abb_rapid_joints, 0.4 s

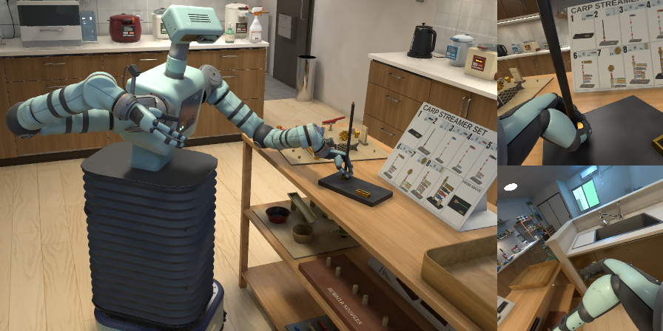R joints -65 52 101 131 128 -56 99, 297 -479 342, 72 57 -39, 53 -82 -21, 81, tips 13 -10 103, 18 89 104, 3 90 105. L joints 57 18 -31 88 30 -112 148, 666 101 36, 52 -29 -81, -49 -87 0, 0, tips 16 -33 101, 18 -40 102, 7 -51 104. Torso joints 167. Base. Camera 748 -1523 732, -24 89 -39, 96 27 3
T_ROB_R: MoveAbsJ [-65.1,52.4,100.5,130.9,128.0,-56.3,99.1], vmax, fine, tool0;
T_ROB_R: g_MoveTo 80.6;
T_ROB_R: Set_thumb [12.6,-10.3,103.3];
T_ROB_R: Set_index [17.8,89.0,104.3];
T_ROB_R: Set_middle [3.4,89.6,105.3];
T_ROB_L: MoveAbsJ [57.1,17.6,-30.6,88.1,29.9,-111.9,148.2], vmax, fine, tool0;
T_ROB_L: g_MoveTo 0.0;
T_ROB_L: Set_thumb [16.1,-33.5,101.0];
T_ROB_L: Set_index [17.8,-40.4,102.3];
T_ROB_L: Set_middle [6.7,-50.6,103.5];
Set_torso [166.6];
Set_base [0.0,0.0,0.0];

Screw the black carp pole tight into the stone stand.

T_ROB_R: MoveAbsJ [-65.1,52.4,100.6,131.0,127.9,-56.2,99.3], vmax, fine, tool0;
T_ROB_L: MoveAbsJ [55.4,25.8,-32.1,93.3,35.4,-98.2,134.2], vmax, fine, tool0;
T_ROB_L: Set_thumb [17.3,-59.3,87.6];
T_ROB_L: Set_index [15.3,-27.3,97.2];
T_ROB_L: Set_middle [4.4,-35.1,97.0];
Set_base [-0.2,0.1,0.0];
